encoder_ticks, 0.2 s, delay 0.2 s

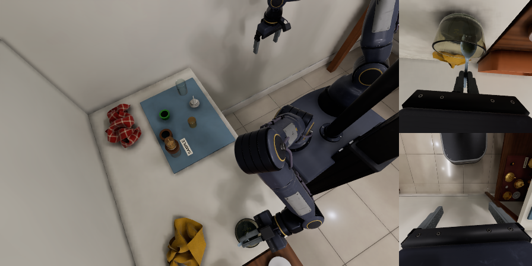R joints -26 34 8 89 -23 70 43, 445 -20 971, 0 0 -100, 0 100 0, 110. L joints 110 29 -43 126 115 88 -147, -150 569 895, 14 88 -45, -99 16 0, 7. Torso joints 459. Base. Camera -77 616 1667, 41 -17 -90, -54 -83 -9
1758,2433,2140,3064,1790,2845,2537,110,3299,2381,1560,3481,3361,3050,380,7,459,0,0,2048

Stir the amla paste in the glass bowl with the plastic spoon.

1757,2433,2140,3064,1789,2845,2538,110,3263,2347,1558,3552,3375,3037,337,5,458,0,0,2048
